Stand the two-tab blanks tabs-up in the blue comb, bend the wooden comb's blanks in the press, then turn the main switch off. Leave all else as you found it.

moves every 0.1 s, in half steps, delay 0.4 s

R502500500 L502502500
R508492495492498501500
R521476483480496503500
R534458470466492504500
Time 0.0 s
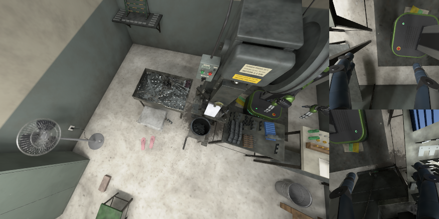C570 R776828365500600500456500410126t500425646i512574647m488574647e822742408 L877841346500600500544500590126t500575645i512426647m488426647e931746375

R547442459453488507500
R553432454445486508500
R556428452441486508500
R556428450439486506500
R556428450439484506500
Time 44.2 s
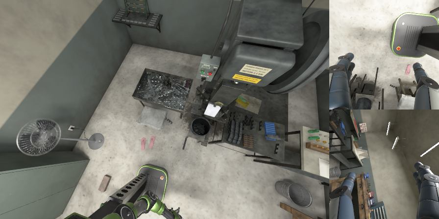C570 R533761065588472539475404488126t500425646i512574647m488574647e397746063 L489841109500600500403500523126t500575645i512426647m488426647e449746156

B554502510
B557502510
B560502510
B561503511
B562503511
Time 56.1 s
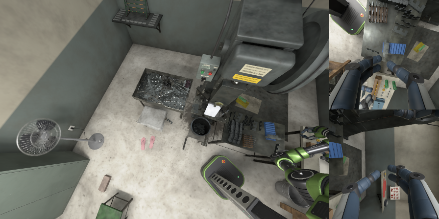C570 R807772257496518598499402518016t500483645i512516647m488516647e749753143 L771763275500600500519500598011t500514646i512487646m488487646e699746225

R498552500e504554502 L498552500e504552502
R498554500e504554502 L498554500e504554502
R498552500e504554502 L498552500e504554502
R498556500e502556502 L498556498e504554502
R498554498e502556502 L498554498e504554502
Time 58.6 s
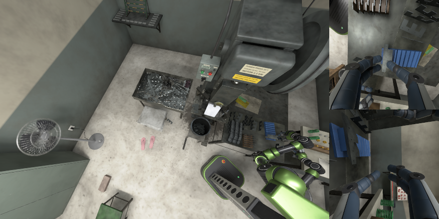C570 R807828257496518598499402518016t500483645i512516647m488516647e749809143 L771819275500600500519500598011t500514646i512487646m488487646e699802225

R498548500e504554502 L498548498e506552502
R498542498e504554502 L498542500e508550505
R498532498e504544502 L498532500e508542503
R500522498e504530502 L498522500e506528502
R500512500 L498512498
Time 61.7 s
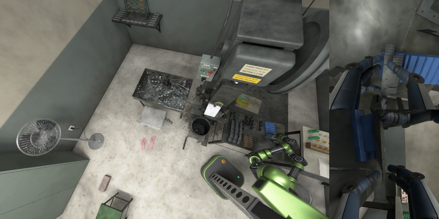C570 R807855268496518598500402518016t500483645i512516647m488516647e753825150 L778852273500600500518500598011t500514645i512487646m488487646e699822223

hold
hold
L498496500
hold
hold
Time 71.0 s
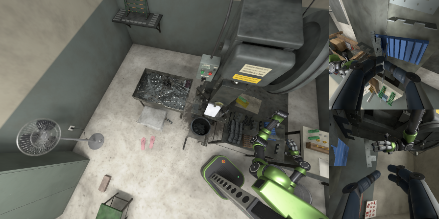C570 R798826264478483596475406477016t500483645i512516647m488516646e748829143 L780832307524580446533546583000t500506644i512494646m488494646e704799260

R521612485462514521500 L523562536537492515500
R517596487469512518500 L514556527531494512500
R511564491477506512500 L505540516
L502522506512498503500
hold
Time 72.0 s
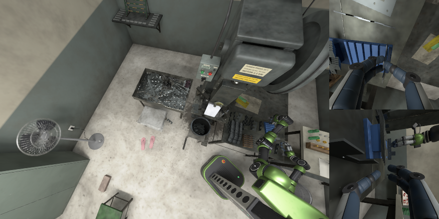C570 R806855259492521598499402521016t500483645i512516647m488516646e751827145 L788850320512598484519513597000t500506644i512494646m488494646e713795255

hold
R498498500 L496498500
hold
hold
R500498500
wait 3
L500498498500500498500
L502498496498500496500
L502502496
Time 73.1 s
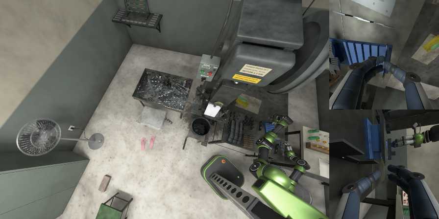C570 R806855260492521597499402521016t500483645i512516647m488516646e751827146 L788850321512598485519513597000t500506644i512494646m488494646e713795255

L500504496
L500508498
L498510498
L498512498
L498512498
L498514498
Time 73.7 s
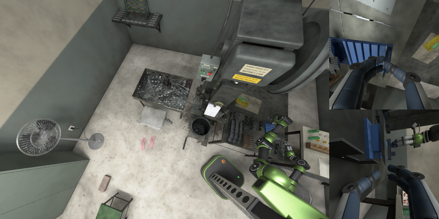C570 R806855260492521597499402521016t500483645i512516647m488516646e751827146 L789851320514598484519513597000t500506644i512494646m488494646e713796255

hold
hold
hold
hold
L498500498t500487493i500512494m500512494
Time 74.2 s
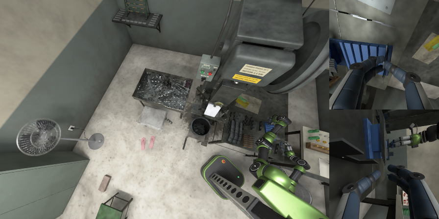C570 R806855260492521597499402521016t500483645i512516647m488516646e751827146 L789854320514598484519513597000t500506644i512494646m488494646e713796255

Lt500499500i500501500m500501500
L498502498t500501500i500499500m500499500
L498500498t500502500i500498500m500498500
L498486496t500503500i500497500m500497500
L497470492
L490458477502500500500t500502500i500498500m500498500
L479456454504500504500t500502500i500498500m500498500
L467464427508500507500t500502500i500498500m500498500
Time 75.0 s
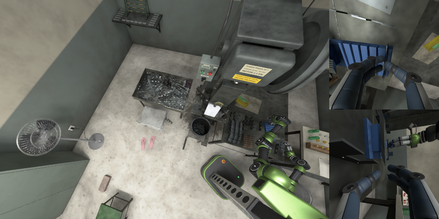C570 R806855260492521597499402521016t500483645i512516647m488516646e751827146 L789855320514598484519513597001t500509644i512491646m488491646e713796255

L457470405511500511500t500502501i500498500m500498500
L450476388513500513500t500502501
L446478382513498513500i500499500m500499500
L447480380513498513500t500501500
L446482382513498513500t500501500
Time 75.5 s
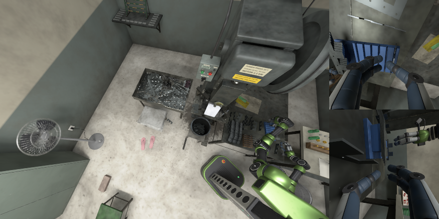C570 R806855260492521597499402521016t500483645i512516647m488516646e751827146 L785848313512598487519511598007t500512645i512488646m488488646e710802250

L450486386511500513500i500499500
R498498500 L456494395509500511500
L468504411
L479512430
L489512457
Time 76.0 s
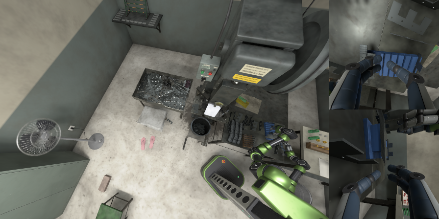C570 R806855260492521598499402521016t500483645i512516647m488516646e751827146 L775844290504600497518502598010t500514645i512487646m488487646e702817234

L494508477
hold
hold
L498500498
hold
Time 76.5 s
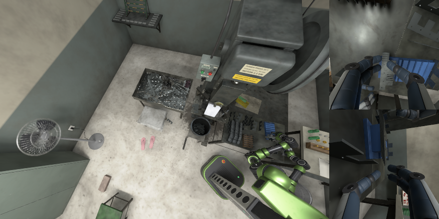C570 R806855260492521598499402521016t500483645i512516647m488516646e751827146 L770845276501600500518500598011t500514645i512486646m488487646e695823224

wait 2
R497500514 L502518496
R496500528500500498500 L506536494
R495500536 L506544494
R496500534 L504538498
R496500530 L500524498
R496498528 L500512498502500500500
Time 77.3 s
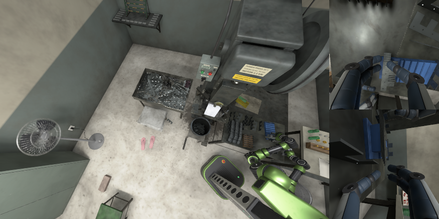C570 R806855261492521598499402521016t500483645i512516647m488516646e751827146 L770846275500600500518500598011t500514645i512486646m488487646e695824223

R497498520 L508504497
L518502495
L529500494
L533500492
L525500494
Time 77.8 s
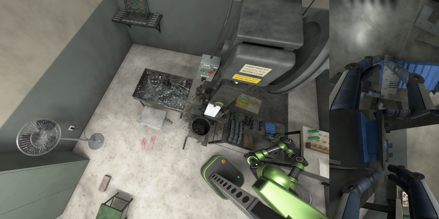C570 R805856267492521598498402521016t500483645i512516647m488516646e753825150 L771853274500600500518500598011t500514645i512486646m488487646e694824222

L514496497
L498482500
L490466501
L488464501
L490472499
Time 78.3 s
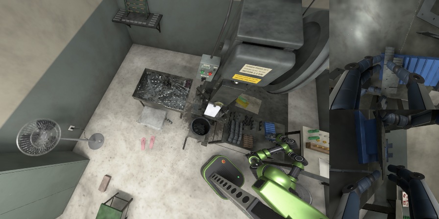C570 R805856268492521598498402521016t500483645i512516647m488516646e753825151 L776853273500600501518499598010t500514645i512486646m488487646e697823222

L494484500
hold
hold
hold
hold
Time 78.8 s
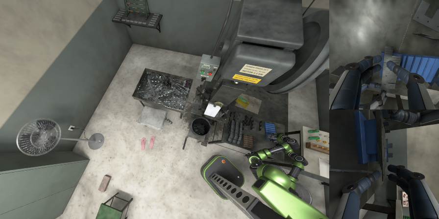C570 R805856268492521598498402521016t500483645i512516647m488516646e753825151 L775848274500600501518499598011t500514645i512486646m488487646e698822223

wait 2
R500498500t500505500i500495500m500496500 L498488504490502497500t500505500i500496500m500495500
L497476510480504495500
Rt500505500i500494500m500495500 L495464516471506490500
Rt500505500i500494500m500495500 L495458520467506490500
Rt500505500i500494500m500495500 L495456520463508487500
Rt500505500i500494500m500495500 L495456520461508487500i500499500
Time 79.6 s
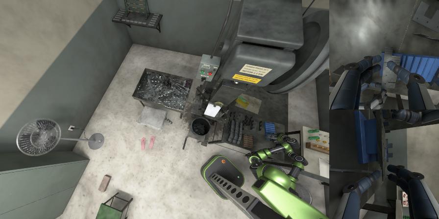C570 R805856268492521598498402521012t500485645i512514647m488514646e753825151 L775847274500600498518502598014t500516645i512485646m488485646e698822223

Rt500501500i500498500m500495500 L495456520461508487500
R498496500502500500500t500506497i500494497m500497498 L495456520461508487500
R498490500510500501500t500517491i500486493m500489494 L495456520461508487500
R498484498520500501500t500526484i500479489m500483490 L495456520461508487500
R498470498532500502500t500527482i500478487m500480489 L493458520463508487500
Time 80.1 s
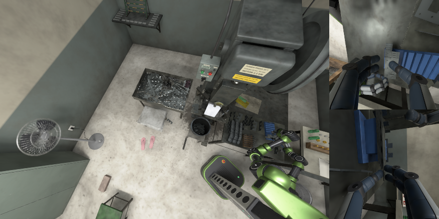C570 R805856268492521597498402521000t500491646i512508648m488508647e753825151 L774839277507596474524524594020t500519645i512482646m488482646e700818232

R498454498538498501500t500526484 L493458520463508487500
R492430499540496495500i500478488 L491462519463508487500
R486410503539492487500t500524485 L487466517461508487500
R480396505538488479500 L485468517461508487500
R476392504538486475500 L483470517461508485500
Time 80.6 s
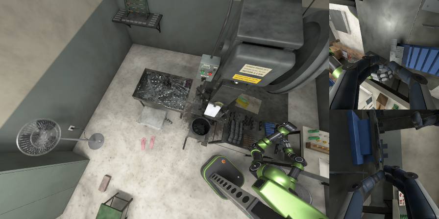C570 R805853269492510599499400510000t500494644i512506646m488507646e753825150 L774830281513585449532545583020t500519645i512482646m488482646e702813243

R471398506538486473500 L483470515461508485500
R470410506536486471500 L483472515461508487500
R467426508536486471500 L485472513461508487500
R465440510536486471500 L483474515461508487500
R463452509536486473500 L485474513463508487500
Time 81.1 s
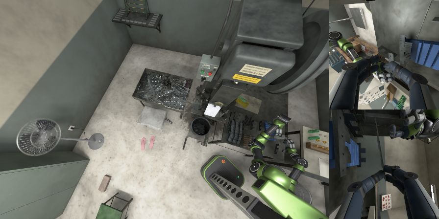C570 R802834270485485598488402483000t500494644i512506646m488507646e751827147 L771824284516567427541562567020t500519645i512482646m488482646e701807252

R463460509536486473500 L483474513463508487500
R463464509536486473500 L485474513463508487500
R463464509536486471500 L485474513463508487500
R461466509536486471500 L485476511463508487500
R463464509536486471500 L485476511467506490500
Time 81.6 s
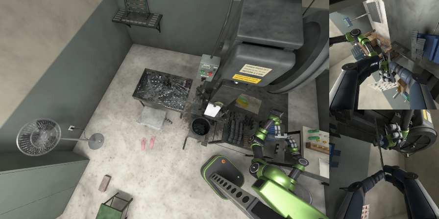C570 R795820272470466589472413458000t500494644i512506646m488507646e751827148 L768818287516544411550574545020t500519645i512482646m488482646e699802260

R467468508532488474500 L490484505476504492500
R473474506526490480500
R482482503517494487500
L498496498
hold
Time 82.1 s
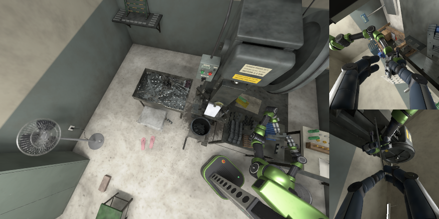C570 R787813274454453575462433436000t500494644i512506646m488507646e752825152 L766813289514519403558578523020t500519645i512482646m488482646e699795267

hold
hold
Rt500523486i500478487m500479488
hold
hold
